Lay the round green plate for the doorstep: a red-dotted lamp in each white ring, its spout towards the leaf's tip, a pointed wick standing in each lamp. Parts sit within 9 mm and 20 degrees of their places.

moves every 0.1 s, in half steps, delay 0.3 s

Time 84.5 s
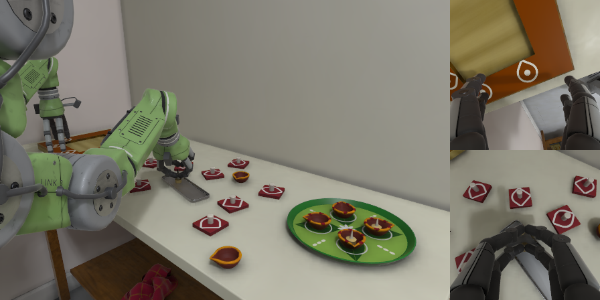C517 R466578456504579561600500493000t518494646i518507645m482506645r482491645e451541343 L358571506502600504535503406126t518574647i518426647m482426647r482574647e362526429

R574446474500514500500
R591464471500516500500
R600480467500516500500
R601490466500516500500
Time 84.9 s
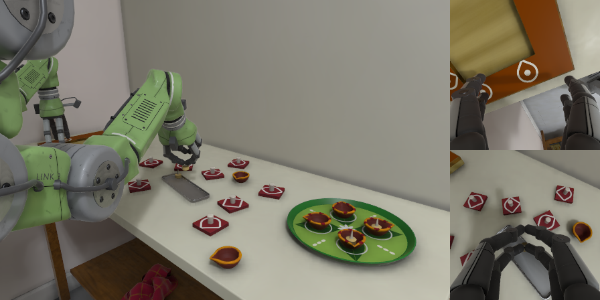C517 R474566454509579561599499487000t518494646i518507646m482507645r482491645e452538343 L358571506502600504535503406126t518574647i518426647m482426647r482574647e362526429

R601496466500518500500
R601498463500518500500
R600498460501516498500
R598500456501516498500
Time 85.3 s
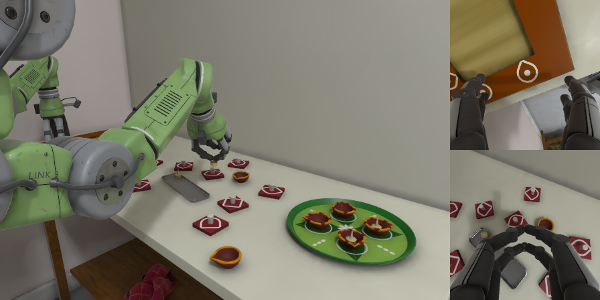C517 R495562448515579560597500476000t518494646i518507646m482507645r482491645e455536342 L358571506502600504535503406126t518574647i518426647m482426647r482574647e362526429

R596500453498516499500
R595498450498516499500
R593498446500518500500
R589498444501518498500
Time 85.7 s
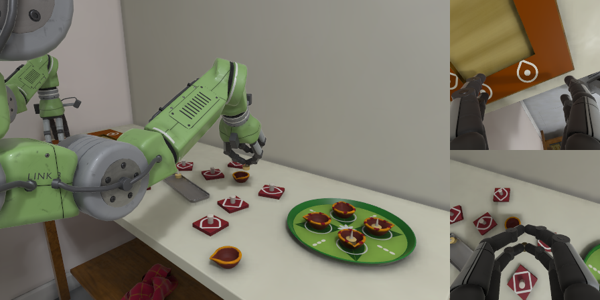C517 R516562439522579558593500464000t518494646i518507646m482507645r482491645e460535342 L358571506502600504535503406126t518574647i518426647m482426647r482574647e362526429

R587498440501516498500
R587500437498516499500
R587502437498518499500
R585504439501516498500
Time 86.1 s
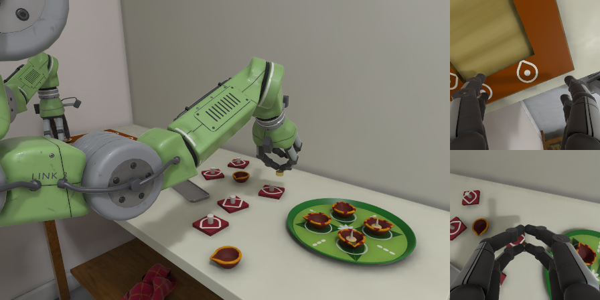C517 R536562428529579555589500454000t518494646i518507646m482507646r482491645e465535341 L358571506502600504535503406126t518574647i518426647m482426647r482574647e362526429

R582512441501516498500
R575520444500516500500
R558524459498512499500
R536526474498508499500
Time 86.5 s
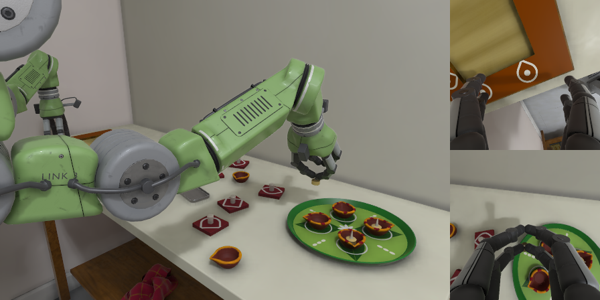C517 R554563415535578551583500444000t518494646i518507646m482507646r482491645e470534340 L358571506502600504535503406126t518574647i518426647m482426647r482574647e362526429

R518518488
R504506493501504498500
R499500497501502498500
hold
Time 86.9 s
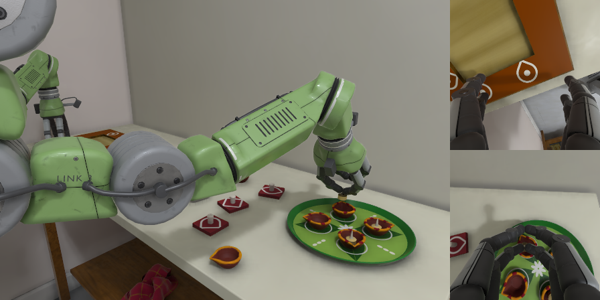C517 R565569408538579548578500438000t518494646i518507646m482507645r482491645e475535340 L358571506502600504535503406126t518574647i518426647m482426647r482574647e362526429

hold
hold
R498518499
R498536499
R498540499
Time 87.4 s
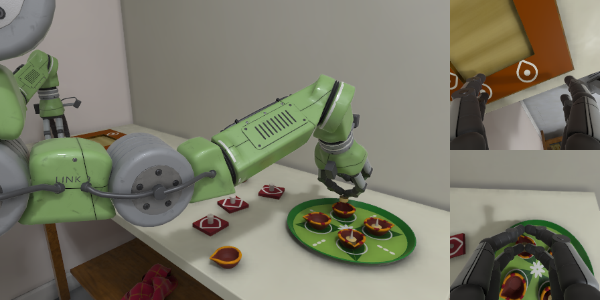C517 R566569408539578548578500437000t518494646i518507646m482507645r482491645e475535340 L358571506502600504535503406126t518574647i518426647m482426647r482574647e362526429

R499530497
R499516497
hold
hold
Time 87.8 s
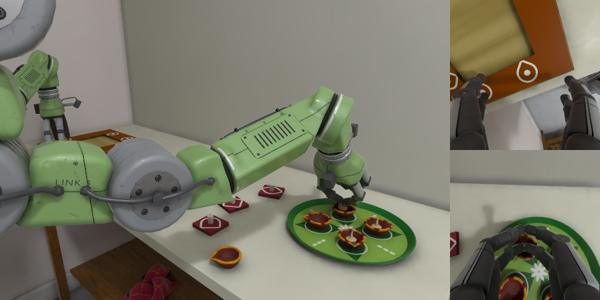C517 R565575408539579548578500437000t518494646i518507646m482507645r482491645e475537339 L358571506502600504535503406126t518574647i518426647m482426647r482574647e362526429

Rm500498499
Rt500499500i500501500m500501500r500501500
Rt500496501i500504501m500504501r500498501
Rt500495501i500505501m500505501
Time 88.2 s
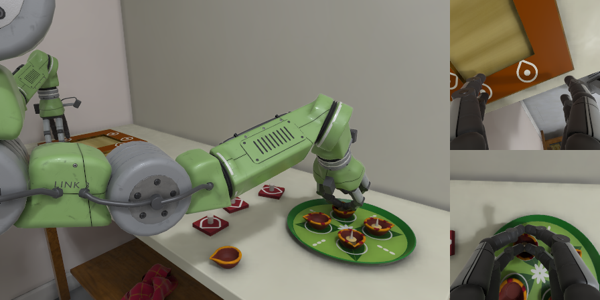C517 R565577408539578548578500437000t518494646i518507646m482507645r482491645e474538339 L358571506502600504535503406126t518574647i518426647m482426647r482574647e362526429

Rm500504501r500497502
hold
R497488501r500497501
R492468505
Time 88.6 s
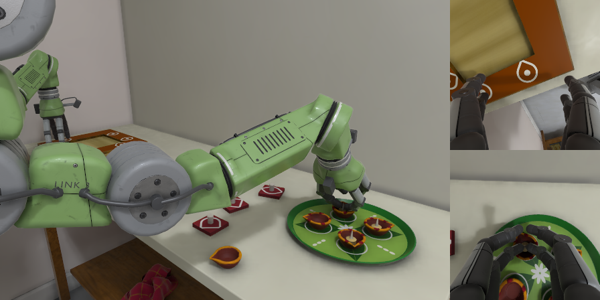C517 R565577408539579548578500437006t518489647i518511647m482510646r482490646e474538339 L358571506502600504535503406126t518574647i518426647m482426647r482574647e362526429

R477450516500496500500r500499500
R455444533500490500500
R435452548500486500500
R422468557500484500500
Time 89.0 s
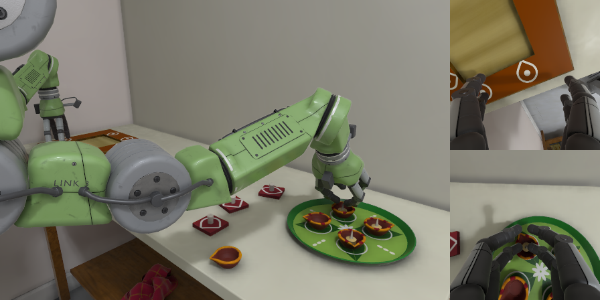C517 R564573408539579548578500437008t518488647i518512647m482512647r482488647e474537339 L358571506502600504535503406126t518574647i518426647m482426647r482574647e362526429

R417484561500484500500
R416494560500484500500
R414498558501482503500
R414498558501482503500
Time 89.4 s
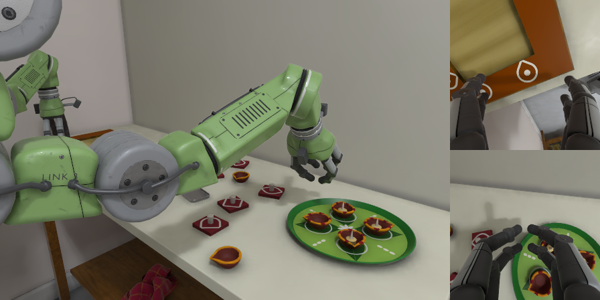C517 R550565419535579551584499445008t518488647i518512647m482512647r482488647e470534341 L358571506502600504535503406126t518574647i518426647m482426647r482574647e362526429

R413498556502484501500
R409500551500484500500
R406500549500482500500
R407500547500482500500
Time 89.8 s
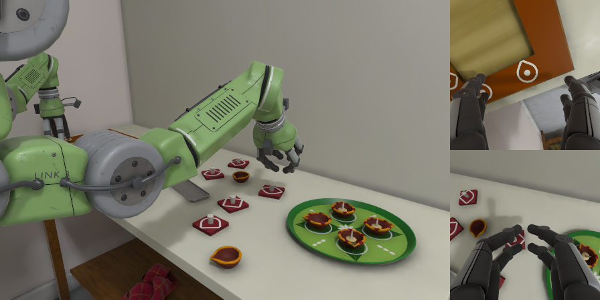C517 R532564432528579555589499455008t518488647i518512647m482512647r482488647e465534342 L358571506502600504535503406126t518574647i518426647m482426647r482574647e362526429

R405498543501484503500
R404498538501484503500
R403500535502484501500
R402500534500484500500
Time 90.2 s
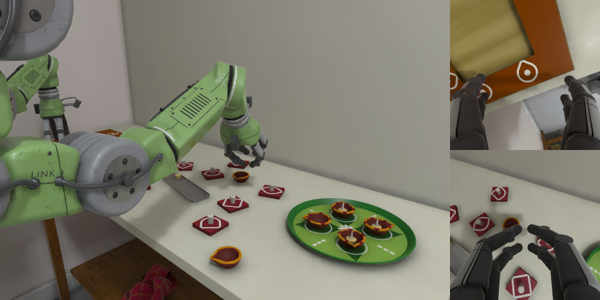C517 R512564443522579557594499466008t518488647i518512647m482512647r482488647e460535343 L358571506502600504535503406126t518574647i518426647m482426647r482574647e362526429

R401500531499482502500
R401502531501482503500
R404506530502484501500
R408512531500484500500
